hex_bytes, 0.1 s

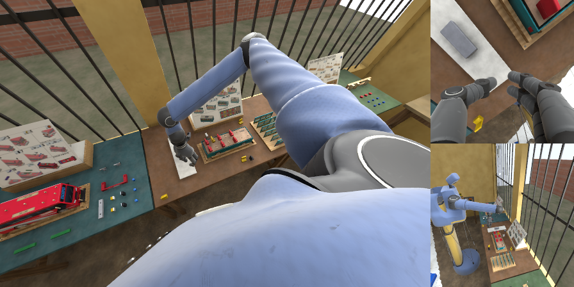R -163 790 390, 5 100 -1, 94 -5 -33, 19, tips 0 -22 177, 15 20 179, -15 20 178. Base. Head -27 57. Camera 919, 0 84 55, 100 0 0

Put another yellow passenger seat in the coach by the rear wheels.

6C67B48367FC7F68FEE01800800800800800800800800800800800800800800
